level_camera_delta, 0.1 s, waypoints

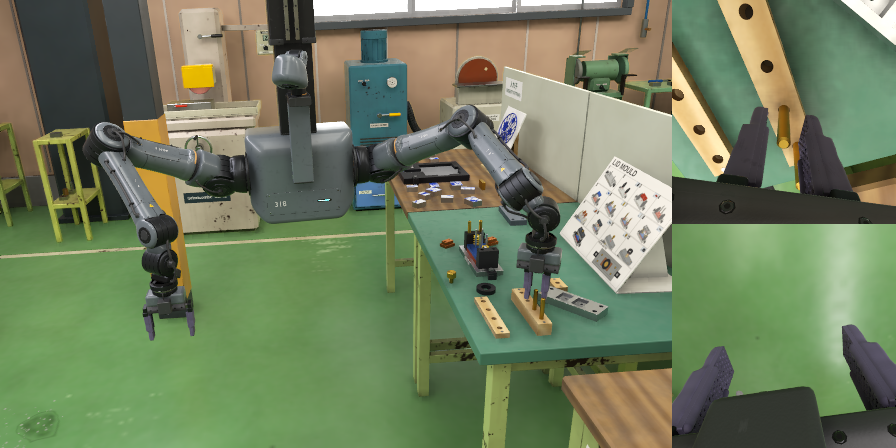R -472 791 1300, 0 100 0, -99 0 -14, 94. L 459 679 1226, 0 100 0, 89 0 -45, 28. Base. Camera 1574, -2 36 93, 100 4 0

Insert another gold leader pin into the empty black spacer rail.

R500500500 L500500500500500499472 B501500500
